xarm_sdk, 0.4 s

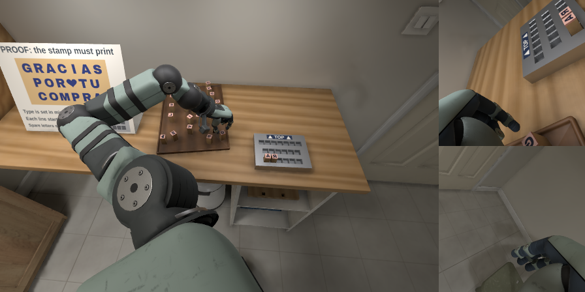R 399 -339 203, 0 0 -100, 94 -35 0, 81, tips 13 -10 103, 18 89 104, 3 90 105, -11 90 102. L 335 433 61, 1 0 -100, -100 7 -1, 14, tips 13 -20 104, 13 -58 105, 5 -37 62, -8 -34 55. Base. Head 58 54. Camera 91 62 581, 31 49 -81, 85 -53 0
right.set_servo_cartesian([398.7, -338.8, 202.9, 179.9, 0.1, 69.6])
right.set_gripper_position(850)
right.move_thumb(12.5, -10.3, 103.3)
right.move_index(17.7, 89.0, 104.3)
right.move_middle(3.3, 89.6, 105.3)
right.move_ring(-10.5, 89.9, 102.2)
left.set_servo_cartesian([335.0, 432.7, 60.8, -179.7, -0.1, -93.9])
left.set_gripper_position(152)
left.move_thumb(12.6, -20.4, 104.5)
left.move_index(12.6, -58.0, 105.4)
left.move_middle(5.2, -36.8, 62.2)
left.move_ring(-8.3, -34.0, 55.5)
base.move(0.0, 0.0, 0.0)
head.move(58.0, 54.4)

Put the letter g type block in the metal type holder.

right.set_servo_cartesian([398.1, -339.0, 203.0, 179.9, 0.1, 69.6])
left.set_servo_cartesian([334.7, 432.3, 40.8, -179.7, -0.1, -94.0])
left.move_thumb(12.7, -20.2, 104.4)
left.move_index(12.5, -57.4, 105.4)
left.move_middle(5.2, -36.8, 62.3)
left.move_ring(-8.3, -34.1, 54.8)
base.move(0.1, 0.1, 0.0)
head.move(57.9, 54.4)
